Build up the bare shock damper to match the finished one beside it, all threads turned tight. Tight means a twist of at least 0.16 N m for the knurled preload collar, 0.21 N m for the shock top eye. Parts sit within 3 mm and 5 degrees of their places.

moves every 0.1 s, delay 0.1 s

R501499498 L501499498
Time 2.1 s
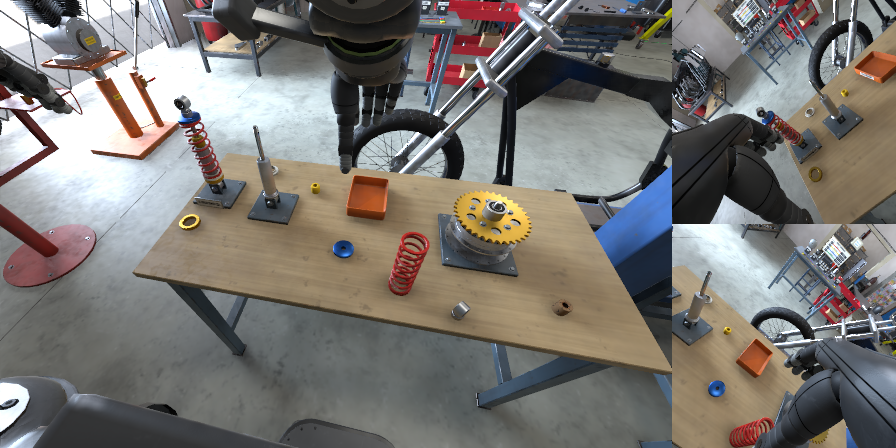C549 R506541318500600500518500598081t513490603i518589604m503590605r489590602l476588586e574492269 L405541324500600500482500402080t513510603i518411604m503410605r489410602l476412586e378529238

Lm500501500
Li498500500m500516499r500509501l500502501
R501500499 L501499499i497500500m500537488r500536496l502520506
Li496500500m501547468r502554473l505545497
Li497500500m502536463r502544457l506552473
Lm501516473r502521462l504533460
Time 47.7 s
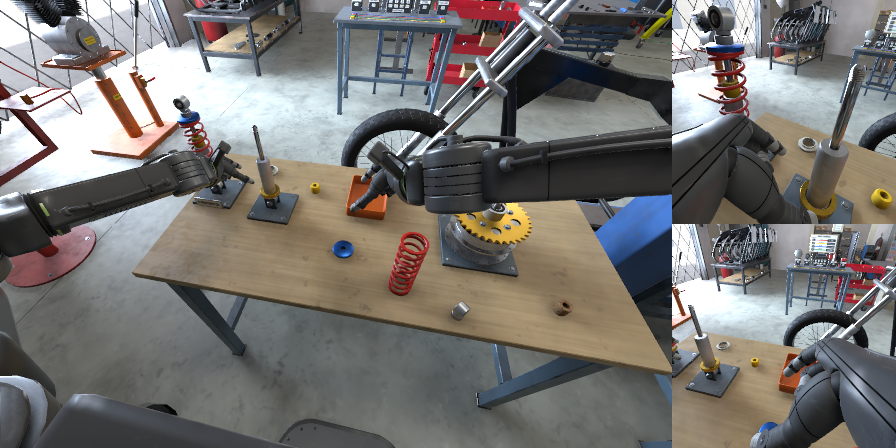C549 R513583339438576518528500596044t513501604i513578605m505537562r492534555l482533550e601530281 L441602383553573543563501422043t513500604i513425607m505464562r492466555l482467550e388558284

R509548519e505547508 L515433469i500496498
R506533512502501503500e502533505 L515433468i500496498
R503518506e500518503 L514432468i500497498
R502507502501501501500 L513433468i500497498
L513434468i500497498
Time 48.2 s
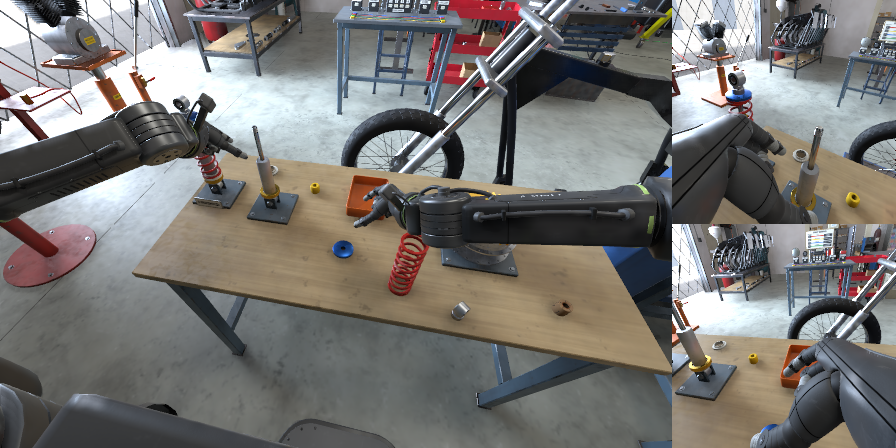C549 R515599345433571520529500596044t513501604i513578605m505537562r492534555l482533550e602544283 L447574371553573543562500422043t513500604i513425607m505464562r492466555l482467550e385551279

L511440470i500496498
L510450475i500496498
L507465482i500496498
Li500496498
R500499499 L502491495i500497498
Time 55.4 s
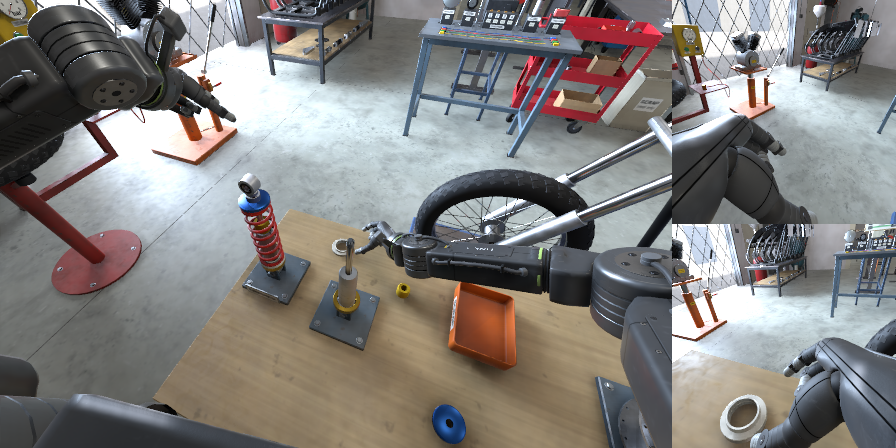C549 R518638357432571520528500596044t513501604i513578605m505537562r492534555l482533550e594573285 L451553361554573542562500421043t513500604i513425607m505464562r492466555l482467550e385546280

Li500496498
R499501499 Li500496498
R491508501 Li500497498
R483516503 Li500497498
R477522505 Li500497498
R476524506e471520507 Li500496498
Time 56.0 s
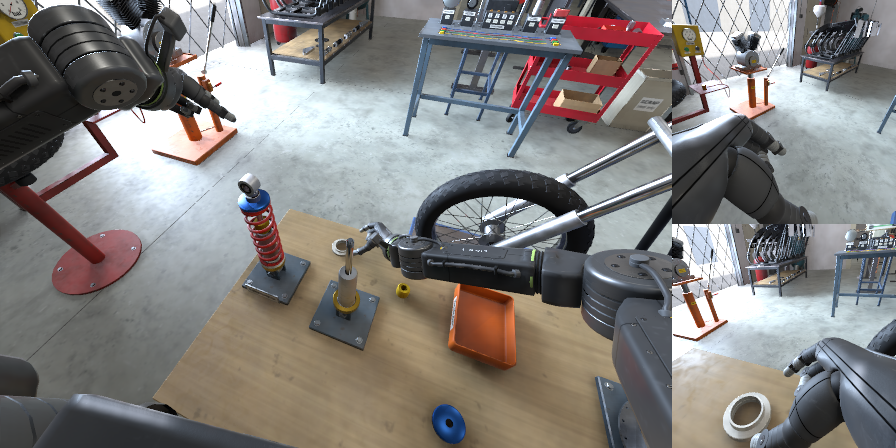C549 R515642357432571520528500596044t513501604i513578605m505537562r492534555l482533550e589577286 L451553361554573542562500422043t513500604i513425607m505464562r492466555l482467550e385546280

R478522506 Li500496498
R483518504 Li500496498
R488512503e484516499 Li500496498
R493508501e490514497 Li500497498
Li500497498
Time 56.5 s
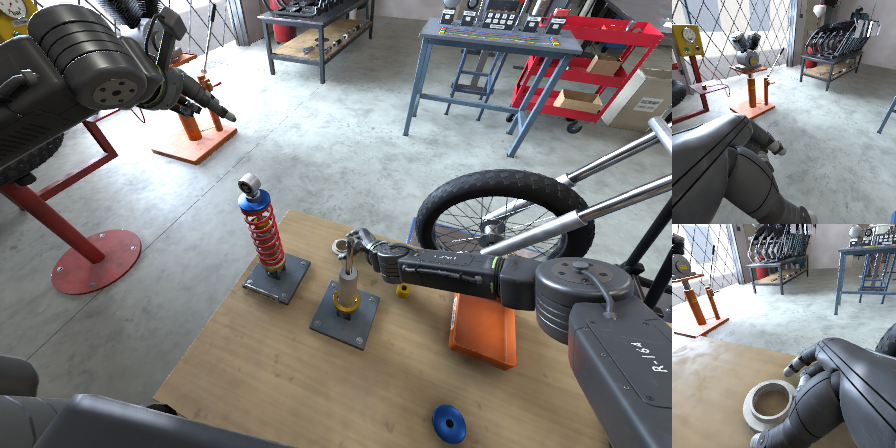C549 R507649360432571520528500596044t513501604i513578605m505537562r492534555l482533550e582583287 L451553361554573542562500422043t513500604i513425607m505464562r492466555l482467550e385546279

Li500497498
Rt499500500 Li500496498
Li500496498
Rt498500500i499500500 Li500496498
Li500496498
Li500496498
Rt497501500i499499500 Li500496498
Rt499505500i500495500 Li500497498
R500501499 Li500497498
Ri500495500 Li500497498
Rt499505500i500494500 Li500496498
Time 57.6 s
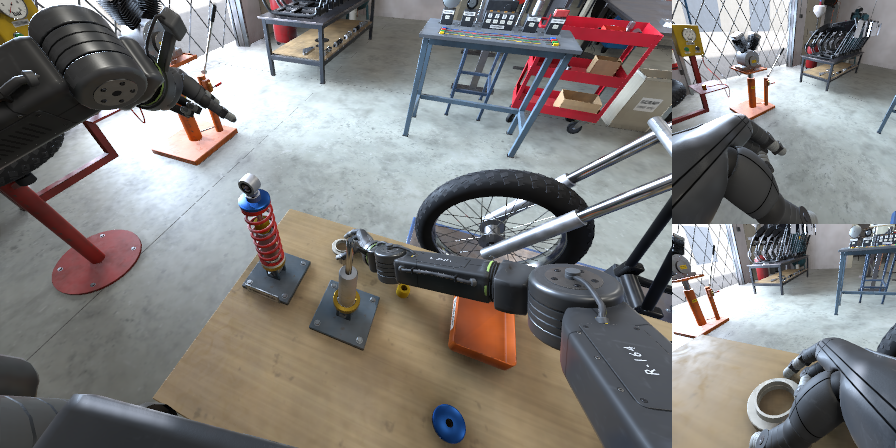C549 R506650360432571520528500596041t514502604i513576605m505537562r492534555l482533550e581585287 L451553361554573542562500421043t513500604i513425607m505464562r492466555l482467550e385546280

Rt498505500i499494500 Li500496498
Ri499494500 Li500496498
Rt498505500i499494500 Li500496498
Li500497498
Rt499503500i500496500 Li500497498
Rt499505500i500494500m500500498r500500498l501500498 Li500497498
Rm500500497 Li500496498
Rt499506500i500493500r500500497 Li500496498
Rm500500497l500500498 Li500496498
Li500496498
Rm500500498r500501498 Li500496498
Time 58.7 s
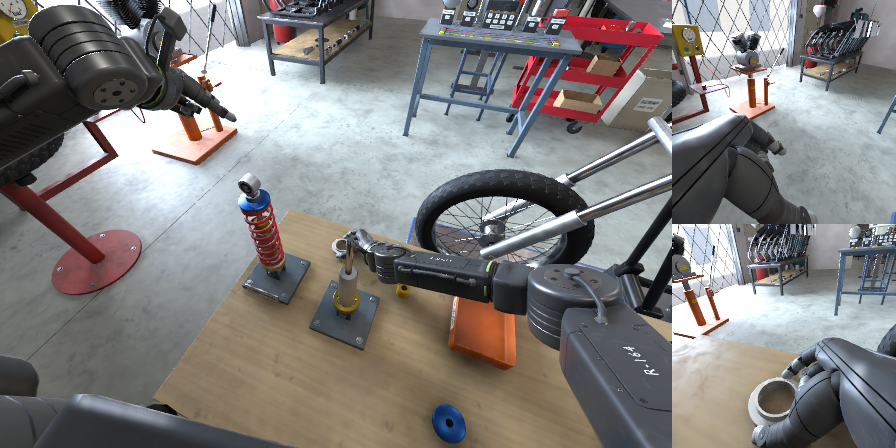C549 R506650360432571521529500596036t514506604i513572605m505537558r492534552l482533547e581585287 L451553361554573542562500421043t513500604i513425607m505464562r492466555l482467550e385546280

Li500497498
Rt498506500m500500499l500501499 Li500497498
Li500497498
Li500496498
Li500496498
R501499498 Li500496498
R501496498 Li500496498
R501490499 Li500496498
R501482499 Li500497498
R501470498500499500500 Li500497498
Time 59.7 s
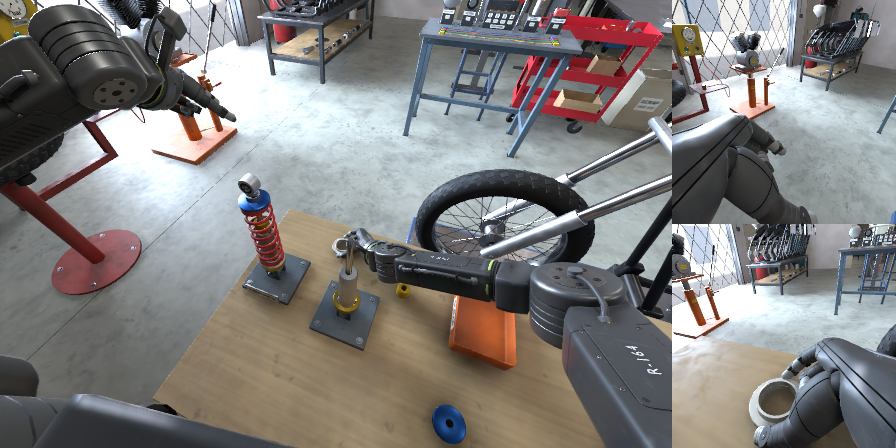C549 R506649360432571520529500596035t513506604i513571605m505537557r492535551l482534546e581584287 L451553361554573542562500421043t513500604i513425607m505464562r492466555l482467550e385546279

R500455497500498500500t501505500r500500499e513466509 Li500497498
R499443494500496500500e516455510 Li500496498
R499436490500494500500e517447509 Li500496498
R498433485500493500500e518446505 Li500496498
R499433480500492500500e520444500 Li500496498
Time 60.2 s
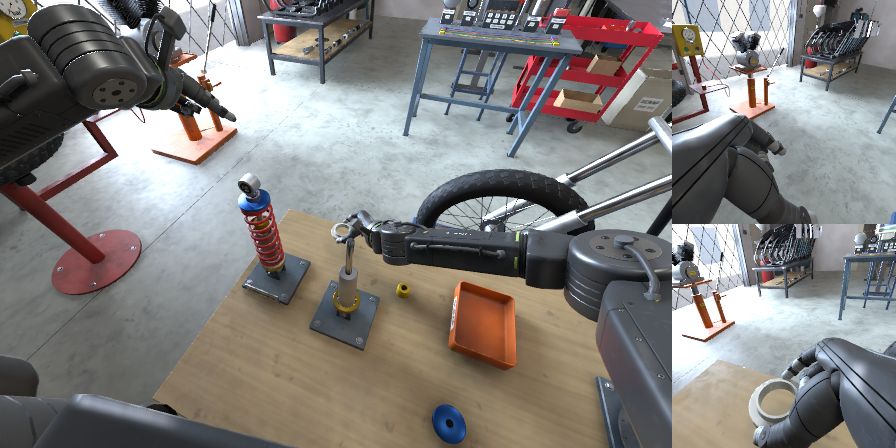C549 R506626357431571517524500597035t513506604i513571605m505537557r492535550l482534546e589566290 L451553361554573542562500421043t513500604i513425607m505464562r492466555l482467550e385546279

R499433476500491501500e518444497 Li500496498
R499434473499490501500 Li500497498
R501436470499489500500 Li500497498
R502437467499489500500e515441485 Li500497498
R504439464500488500500e514440480 Li500496498
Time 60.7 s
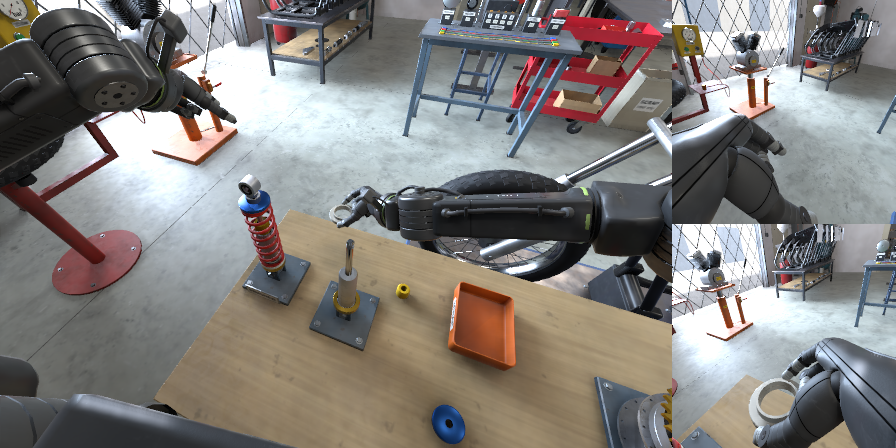C549 R505603348430571509512500599035t513506604i513571605m505537557r492535550l482534546e595549288 L451553361554573542562500421043t513500604i513425607m505464562r492466555l482467550e385547279

R505440462500487500500t502506500i500494500 Li500496498
R506443458500487500500 Li500496498
R506446454499486500500 Li500496498
R506456448499485500500 Li500496498
R505468443499485500500e510458464 Li500497498
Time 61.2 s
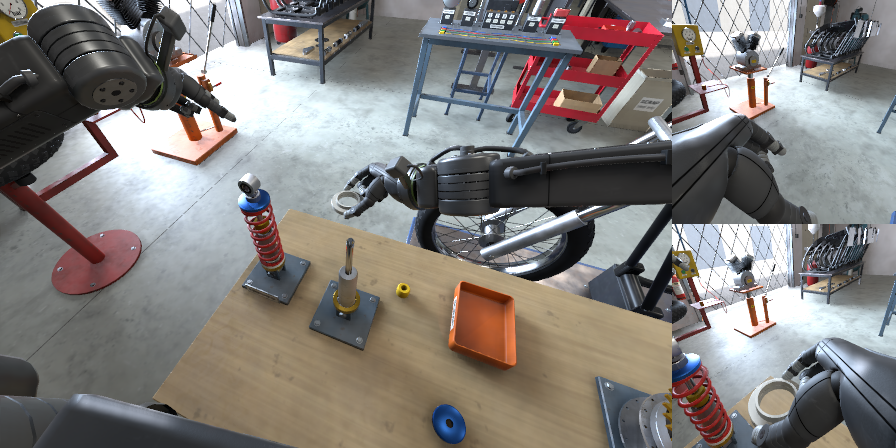C549 R507577329430571495493500600035t515506604i513571605m505537557r492535550l482534546e602520275 L451553361554573542562500421043t513500604i513425607m505464562r492466555l482467550e385546280

R503487446500486500500t499506500e511478473 Li500497498
R501506457500488500500 Li500497498
R500525472499491501500 Li500496498
R500540486 Li500496498
R501548494499497500500 Li500496498
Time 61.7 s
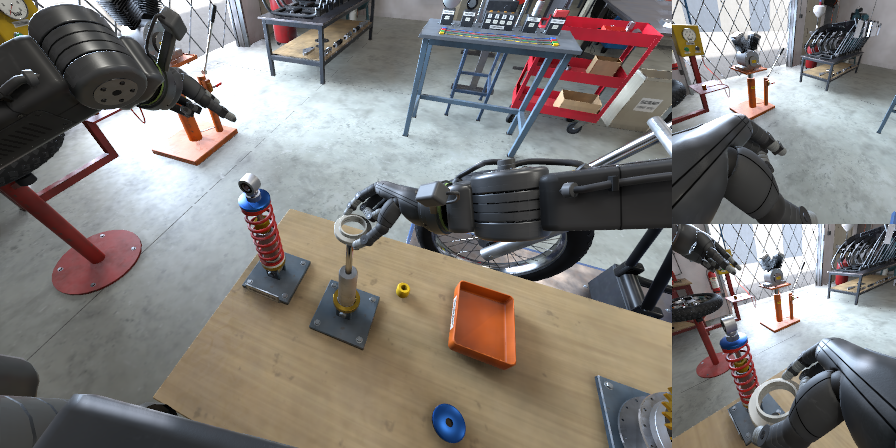C549 R508578314431571485479500598035t514506604i513571605m505537557r492535550l482534546e607518269 L451552361554573542562500421043t513500604i513425607m505464562r492466555l482467550e385546280

R501552497 Li500496498
R501549497e507551512 Li500496498
R500544497e505544509 Li500497498
R501532498e503532505 Li500497498
Re500518503 Li500497498
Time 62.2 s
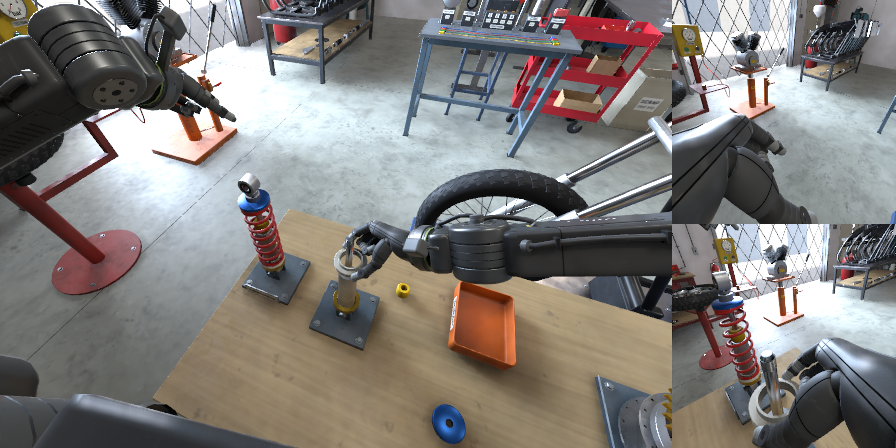C549 R508599313431571483477501597035t514506604i513571605m505537557r492535550l482534546e610542275 L451553361554573542562500422043t513500604i513425607m505464562r492466555l482467550e385546280

R501507499 Li500496498
Li500496498
R500500499 Li500496498
Li500496498
Li500496498
Li500497498
R500501499 Li500497498
R499503499 Li500497498
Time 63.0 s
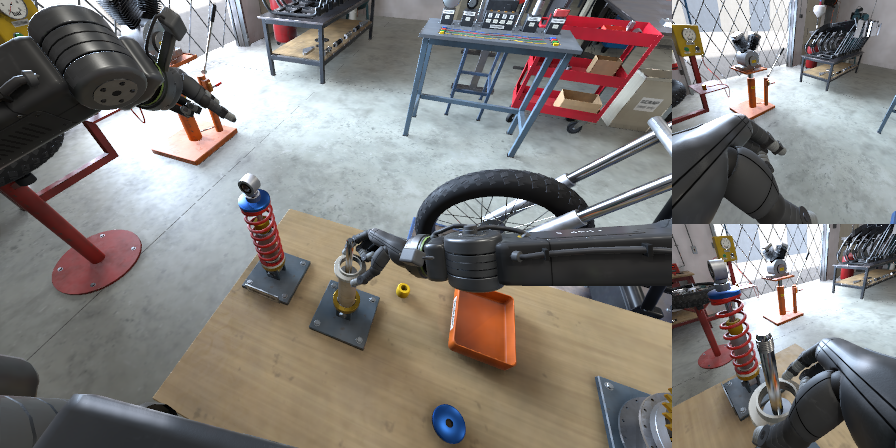C549 R508601313431571483477501597035t514506604i513571605m505537557r492535550l482534546e610544276 L451553361554573542562500421043t513500604i513425607m505464562r492466555l482467550e385546280

R498507499 Li500496498
R499510499 Li500496498
R499516499 Li500496498
R500521499 Li500496498
R500531498 Li500496498
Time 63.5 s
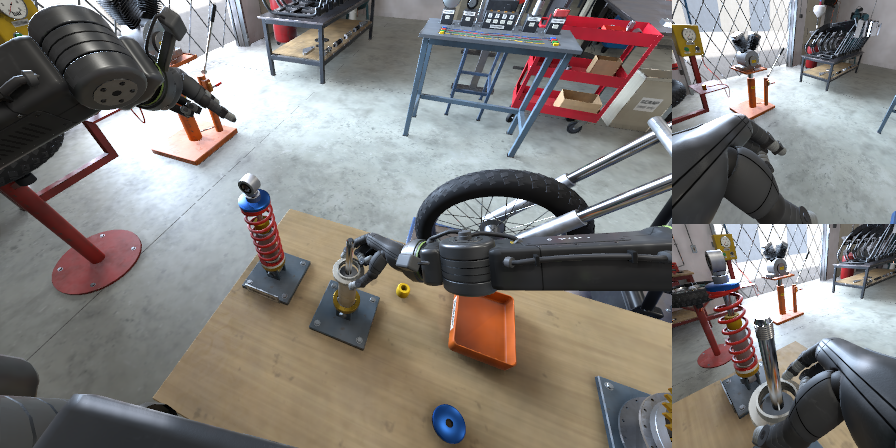C549 R508605313431571483477501597035t514506604i513571605m505537557r492535550l482534546e610547276 L451553361554573542562500421043t513500604i513425607m505464562r492466555l482467550e385546280

R501543498e498539500 Li500497498
R501550499e496544499 Li500497498
R501553499e495546497 Li500497498
R501546498e495539496 Li500496498
R501535498e496530496 Li500496498
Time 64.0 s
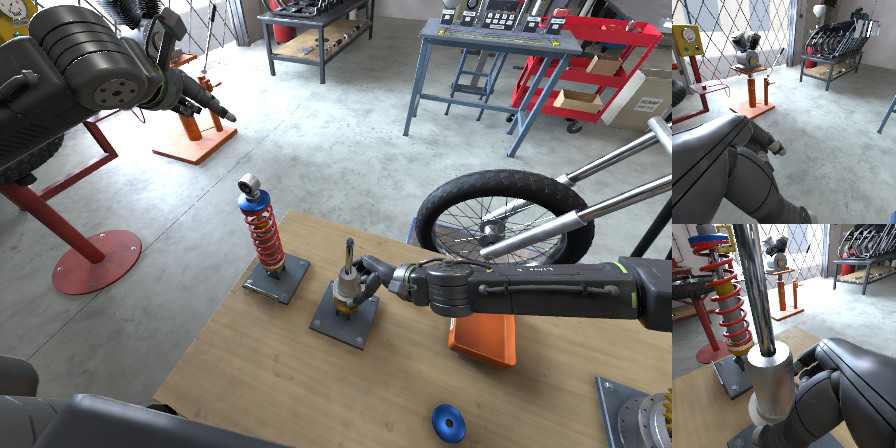C549 R507623313431571483477501597035t514506604i513571605m505537557r492535550l482534546e609562276 L451553361554573542562500421043t513500604i513425607m505464562r492466555l482467550e385546280

R500521498e497519497 Li500496498
R500511499e499510498 Li500496498
R501504499e499504499 Li500497498
Re500500500 Li500497498
Li500497498
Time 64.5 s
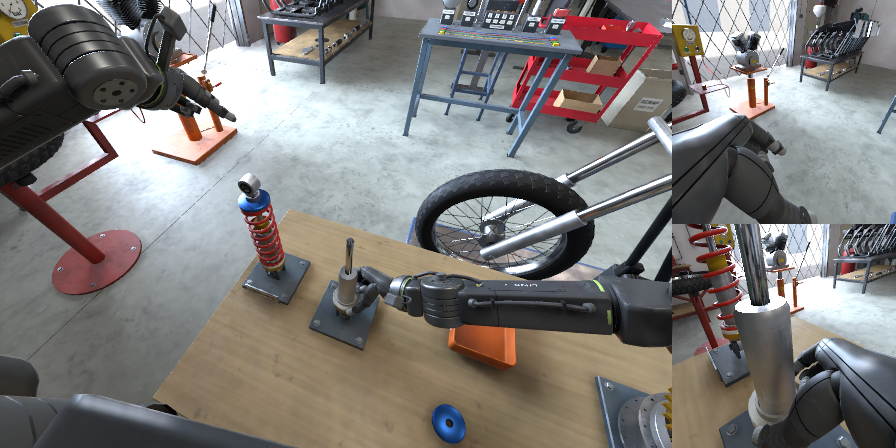C549 R508631313431571483477500597035t514506604i513571605m505537557r492535550l482534546e608571275 L451553361554573543562500421043t513500604i513425607m505464562r492466555l482467550e385546280

Li500496498
Li500496498
Li500496498
Li500496498
Li500496498
Rt498506500 Li500496498
Rt499503500i500497500 Li500497498
R501499499t500499500i500501500 Li500497498
Li500497498
R502498500t500498500i500502500 Li500496498
R506493501t500498500i500502500 Li500496498
R513486502t500496500i500503500 Li500496498
R522477504i500505500m500500502r500500502l500500501 Li500496498
